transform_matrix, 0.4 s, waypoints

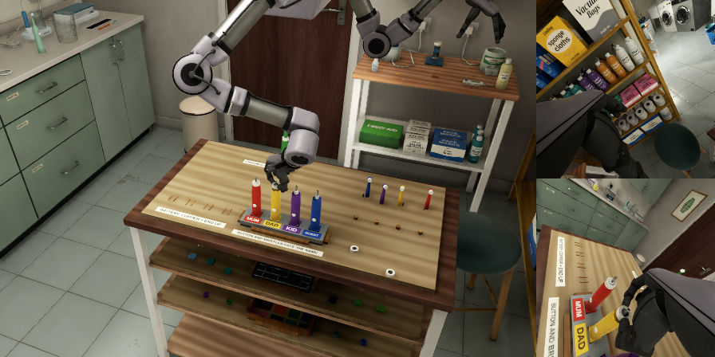R 40 -325 156, -3 4 -100, -70 71 5, 9, tips 15 28 108, 22 59 110, 5 45 63, -12 42 56, -28 40 51. L 520 278 461, 0 0 -100, -100 0 0, 96, tips 15 12 123, 26 -105 124, 5 -106 125, -16 -106 122, -40 -102 103. Base. Camera 387 -1355 953, -28 77 -58, 94 34 0
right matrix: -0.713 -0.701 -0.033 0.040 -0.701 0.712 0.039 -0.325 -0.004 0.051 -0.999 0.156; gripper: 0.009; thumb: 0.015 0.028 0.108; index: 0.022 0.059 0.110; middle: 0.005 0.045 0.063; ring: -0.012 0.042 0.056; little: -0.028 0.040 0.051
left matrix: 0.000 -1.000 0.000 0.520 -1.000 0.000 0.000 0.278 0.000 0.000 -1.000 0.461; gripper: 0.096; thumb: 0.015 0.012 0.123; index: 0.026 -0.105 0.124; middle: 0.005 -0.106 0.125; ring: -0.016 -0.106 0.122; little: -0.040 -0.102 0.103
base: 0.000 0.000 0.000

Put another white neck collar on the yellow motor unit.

right matrix: -0.713 -0.701 -0.033 0.041 -0.702 0.712 0.038 -0.326 -0.003 0.050 -0.999 0.146; gripper: 0.000; thumb: 0.016 0.035 0.106; index: 0.021 0.050 0.105; ring: -0.012 0.043 0.056; little: -0.027 0.040 0.051
